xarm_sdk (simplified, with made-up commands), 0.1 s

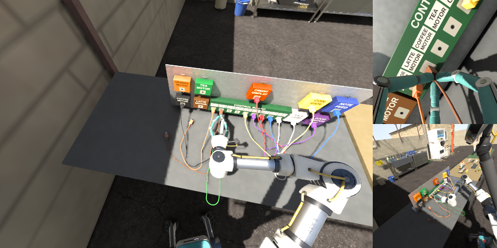R 775 -273 68, 92 -35 -18, -17 6 -98, 5, tips 0 -9 200, 7 4 200, -8 5 200. Base. Camera 430 -18 725, 45 -8 -89, -18 -98 0
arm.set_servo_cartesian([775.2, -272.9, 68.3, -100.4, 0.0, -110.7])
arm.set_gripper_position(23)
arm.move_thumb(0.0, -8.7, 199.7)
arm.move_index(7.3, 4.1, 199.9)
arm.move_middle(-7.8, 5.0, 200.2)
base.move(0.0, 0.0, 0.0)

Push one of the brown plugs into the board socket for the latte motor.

arm.set_servo_cartesian([777.1, -274.1, 72.8, -100.4, 0.0, -110.7])
arm.set_gripper_position(0)
arm.move_thumb(0.0, 1.9, 196.8)
arm.move_index(-0.6, -0.4, 196.4)
arm.move_middle(2.8, -1.5, 195.8)
base.move(-0.1, -0.1, 0.0)
